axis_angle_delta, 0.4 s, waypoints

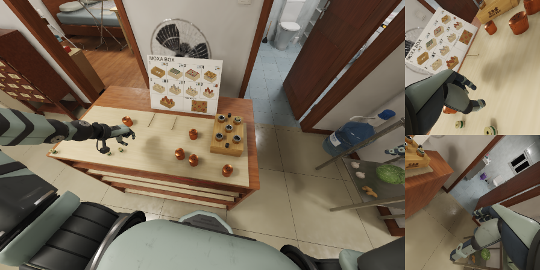R 345 -459 288, 1 -1 -100, 100 -4 1, 81, tips 13 -10 103, 18 89 104, 3 90 105, -11 90 102. L 401 414 84, 1 0 -100, -92 40 -1, 16, tips 12 -19 105, 13 -59 106, 6 -36 62, -8 -34 55. Base. Head 11 54. Camera 124 14 614, 57 11 -81, 19 -98 0

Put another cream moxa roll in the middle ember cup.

right position: 0.0 0.0 0.0; rotation: 0.97 0.17 -0.19 0.1
left position: -2.7 6.2 -0.8; rotation: 0.69 0.60 0.40 0.2; gripper: 1.6; thumb: 0.0 0.0 0.0; middle: 0.0 0.0 0.0; ring: 0.0 0.0 0.0
base: 0.0 0.0 0.0
